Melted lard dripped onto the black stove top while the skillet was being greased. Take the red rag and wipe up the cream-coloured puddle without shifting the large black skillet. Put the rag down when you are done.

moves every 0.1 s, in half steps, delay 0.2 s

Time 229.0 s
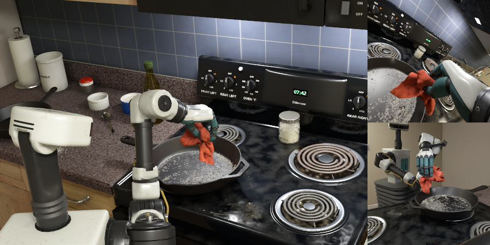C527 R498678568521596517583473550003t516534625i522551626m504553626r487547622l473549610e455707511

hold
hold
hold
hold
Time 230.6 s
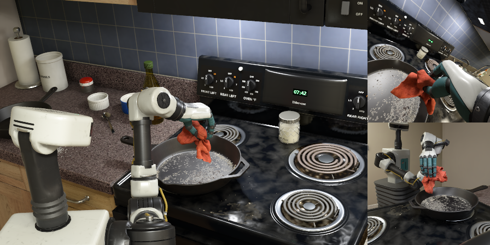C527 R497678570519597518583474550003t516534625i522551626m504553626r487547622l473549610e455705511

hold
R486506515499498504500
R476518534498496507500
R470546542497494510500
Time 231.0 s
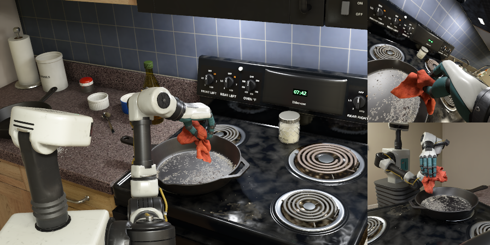C527 R496678570519597518583475550003t516534625i522551626m504553626r487547622l473549610e455705511

R473570539497496510500
R483588523
R490590508
R495578498
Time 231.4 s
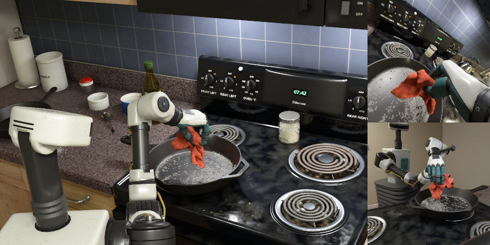C527 R491690579512598516582481553003t516534625i522551626m504553626r487547622l473549610e453707510

R497560497
R499546498
R497538499
R499520498
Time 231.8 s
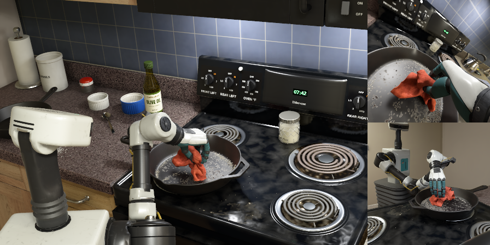C527 R491705579512598516583481553003t516534625i522551626m504553626r487547622l473549610e452717503

hold
hold
R497496497
hold
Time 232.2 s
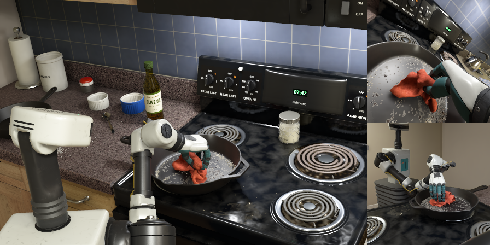C527 R491710579512598516582481553003t516534625i522551626m504553626r487547622l473549610e452721501

hold
Rr500500501l499500500
Rt500508497i499500499m500503499r499509502l498506501
Rt499491499i499514501m500514500r499523501l497521502
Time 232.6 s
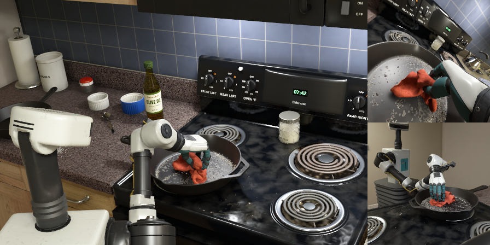C527 R491710579512598516582481553003t516534625i522551626m504553626r487548622l473549610e452721501

Rt499481500i499526500m500524500r499531501l500529500
Rt499478500i499525499m500521499r501519499l501521499
Rt500486500l502509499
Rt500495500i500506499r501504498l501506499
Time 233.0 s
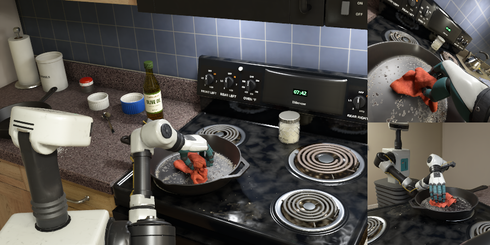C527 R491710579512598516582481553033t515523624i521569626m504571626r486574624l471573611e452721501

Ri500501500
hold
hold
R497492499t500494500i500506500m500507500r500507500l501507500
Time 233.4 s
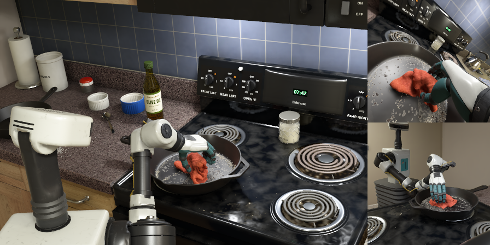C527 R491710579512598516582481553050t515514624i521579625m504579625r487579622l472581610e452721501

R497474499t500483500i500517500m500518500r500516500l501514497
R497450499r500515500
R499424498i500510500r500510500l500508497
R499406498
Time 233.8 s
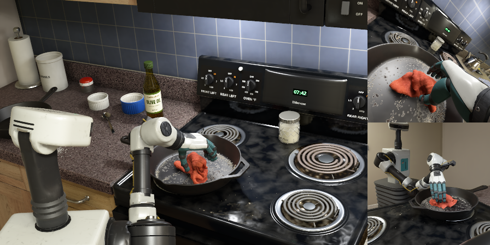C527 R491707579512598516582481553073t515503625i521591626m504591625r487591622l473592608e452720502

R497402497
R497410497
R497428497
R499446498
